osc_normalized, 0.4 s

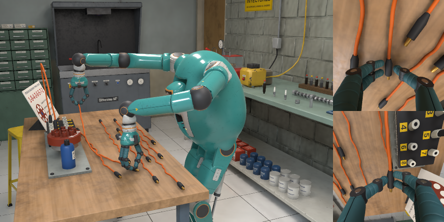R 616 -258 178, 4 -13 -99, 100 -6 5, 9, tips 0 -9 144, 12 17 145, -12 18 146. L 485 347 21, -1 12 -99, -89 -45 -4, 20, tips 0 19 145, 12 -18 146, -12 -17 146. Base. Camera 815 1664 595, -33 -91 -25, -94 35 -1

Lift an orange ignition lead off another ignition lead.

[0.000, 0.000, 0.000, 0.000, 0.000, 0.000, 1.00, 0.000, 0.000, 0.000, 0.000, 0.000, 0.000, 0.000, 0.000, 0.000, 0.000, 0.000, 0.022, 0.000, 0.000, 0.000, 0.61, 0.000, 0.004, 0.006, 0.000, -0.004, 0.006, 0.000, -0.002, 0.006, 0.000, 0.000, 0.000]
